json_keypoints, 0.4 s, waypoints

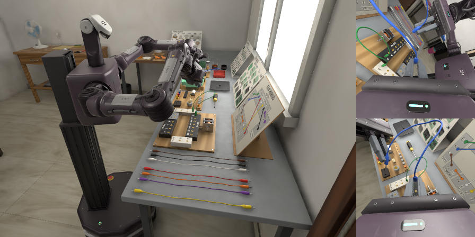R 550 22 258, 43 56 -71, 80 -61 0, 10. L 531 153 251, -31 -85 -42, -70 -10 71, 10. Base. Camera 335 -1010 657, 9 86 -50, 99 -11 -1
{"right": {"points": [499.2, -44.7, 343.3, 538.3, 31.1, 257.6, 562.1, 13.0, 257.7]}, "left": {"points": [567.8, 255.7, 301.2, 520.1, 152.0, 261.2, 541.0, 154.8, 240.1]}, "base": [0.0, 0.0, 0.000]}

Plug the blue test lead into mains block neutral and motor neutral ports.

{"right": {"points": [489.0, -43.9, 269.1, 532.1, 29.0, 183.5, 548.0, 16.8, 183.5]}, "left": {"points": [527.3, 235.8, 254.4, 505.6, 140.7, 183.8, 523.9, 144.0, 176.5]}, "base": [0.0, -0.1, 0.000]}
